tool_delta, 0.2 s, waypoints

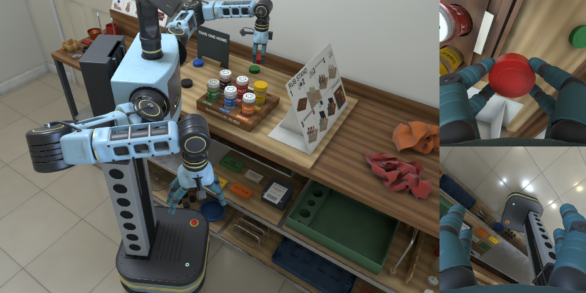R -45 713 579, 0 100 0, -97 0 -23, 112, tips 19 -66 131, 19 66 131, -19 66 131, -19 -66 131. L 191 774 1446, 1 100 1, 15 -1 99, 38, tips 20 26 130, 19 -28 131, -19 -28 131, -19 27 130. Base. Camera 966, 1 67 74, 100 -2 0

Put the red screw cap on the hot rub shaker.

R500500500500500500500t500500500i500500500m500500500r500500500 L533430492502501477485t499472488i500544477m500545475r500458478 B500500500
